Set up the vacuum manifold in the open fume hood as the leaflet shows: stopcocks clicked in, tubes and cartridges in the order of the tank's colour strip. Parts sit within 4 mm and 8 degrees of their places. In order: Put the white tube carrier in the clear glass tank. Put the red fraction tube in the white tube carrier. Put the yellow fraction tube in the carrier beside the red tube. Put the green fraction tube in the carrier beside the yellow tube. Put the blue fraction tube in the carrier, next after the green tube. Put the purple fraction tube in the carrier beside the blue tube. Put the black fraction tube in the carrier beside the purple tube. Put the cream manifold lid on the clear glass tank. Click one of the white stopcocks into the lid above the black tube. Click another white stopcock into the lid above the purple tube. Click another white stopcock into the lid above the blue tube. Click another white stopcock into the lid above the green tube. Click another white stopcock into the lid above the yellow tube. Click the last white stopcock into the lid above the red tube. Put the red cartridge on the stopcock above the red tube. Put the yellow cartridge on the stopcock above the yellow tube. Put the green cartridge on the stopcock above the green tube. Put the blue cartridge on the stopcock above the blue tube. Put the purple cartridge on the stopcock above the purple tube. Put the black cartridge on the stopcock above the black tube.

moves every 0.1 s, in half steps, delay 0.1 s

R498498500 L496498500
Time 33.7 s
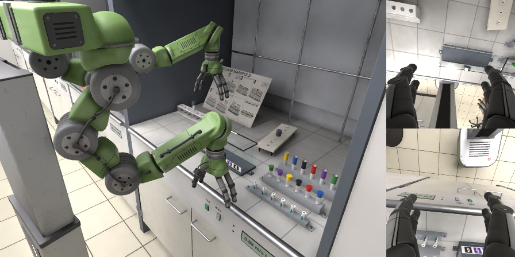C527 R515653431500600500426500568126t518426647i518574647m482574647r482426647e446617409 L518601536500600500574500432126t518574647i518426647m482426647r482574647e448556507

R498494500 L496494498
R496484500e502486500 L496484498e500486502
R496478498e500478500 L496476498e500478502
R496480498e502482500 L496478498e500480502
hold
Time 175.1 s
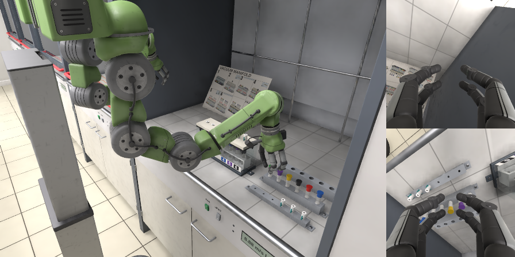C527 R570642448520598505478500597021t518482646i518519646m482519646r482481646e489608423 L451608605517591538409500541037t519526647i518474647m482474647r482526647e416600527

R537556438501502492500
R535552443501502494500
R528540455501500494500
R519526470
R507512485
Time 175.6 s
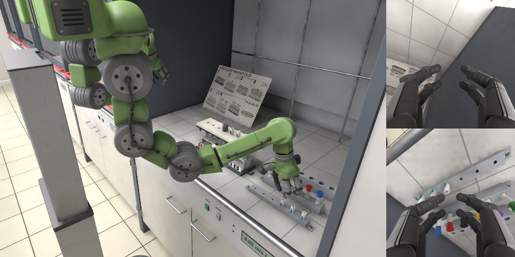C527 R580656433524597506478499598021t518482646i518519646m482519646r482481646e491613418 L452608605517591538409500541037t519526647i518474647m482474647r482526647e416600527

R499502494
R498498498
hold
R498500500
R498510500
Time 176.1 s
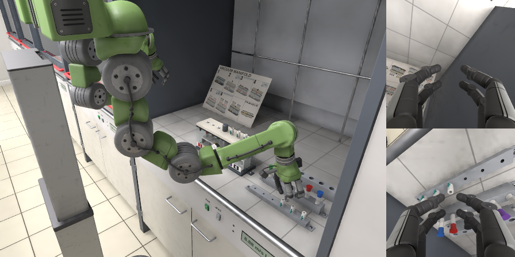C527 R581657432525597506478499598021t518482646i518519646m482519646r482481646e491614417 L451608605517591538409500541037t519526647i518474647m482474647r482526647e416600527

R496522500
R496526500
R498522500498500498500
R498512500
hold
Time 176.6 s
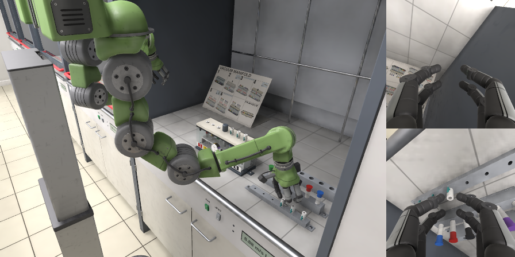C527 R580662433525597505478500598021t518482646i518519646m482519646r482481646e489615417 L452608605517591538409500541037t519526647i518474647m482474647r482526647e416600527

hold
Rt500502500i500498500m500498500r500502500
Rt500504500i500496500m500496500r500505500
Rt500504500i500496500m500496500
Rt500504500i500495500m500496500r500505500
Rt500504500i500495500m500496500r500505500
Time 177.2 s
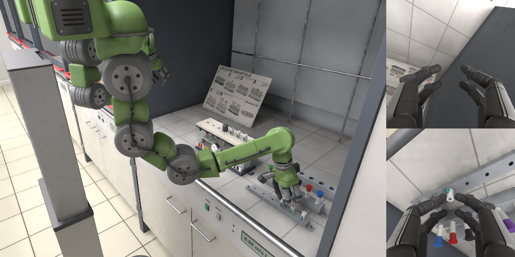C527 R580662433526597505478501598014t518486646i518515646m482515646r482486646e489615417 L452608605517591538409500541037t519526647i518474647m482474647r482526647e416600527

Rt500504500i500495500m500496500r500505500
Rt500499500i500501500m500496500r500505500
Rm500496500r500505500
Ri500500499m500496500r500505500
Rm500495500
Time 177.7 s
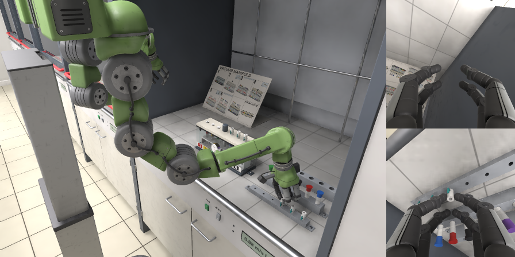C527 R580662433526597505478501598012t518486647i518514647m482510646r482493647e489615417 L451608605517591538409500541037t519526647i518474647m482474647r482526647e416600527

Rm500495500
Rt500505498i500493498m500493497r500508497
Rt500516493i500479490m500480488r500522487
Rt500524487i500467481m500468478r500534477
Rt500525486i500465478m500466476r500536474
